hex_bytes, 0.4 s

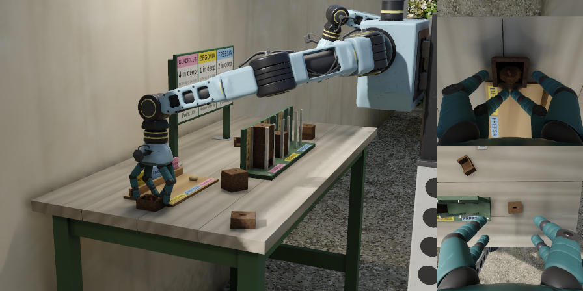R 358 259 2131, -24 96 11, 42 0 91, 74, tips 19 -45 131, 19 45 131, -19 45 131, -19 -45 131. L -157 471 1420, -2 100 -6, -90 1 43, 69, tips 18 43 131, 19 -42 131, -19 -8 131, -19 8 131. Base. Camera 498, 0 24 97, 100 0 0

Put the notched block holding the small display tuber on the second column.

8008008008008008005568008008008008008008008008008008008008078008267F77BD800618800800800800800800800800800800800800800800800
